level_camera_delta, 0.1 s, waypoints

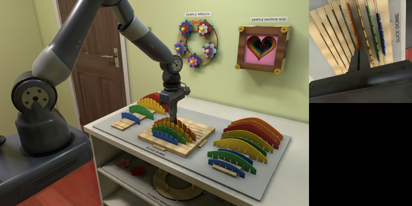R 57 414 838, 2 100 -1, -64 0 -77, 2. Base. Camera 518, -2 38 92, 100 5 0

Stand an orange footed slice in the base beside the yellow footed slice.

R502505499501500502498 B500500500
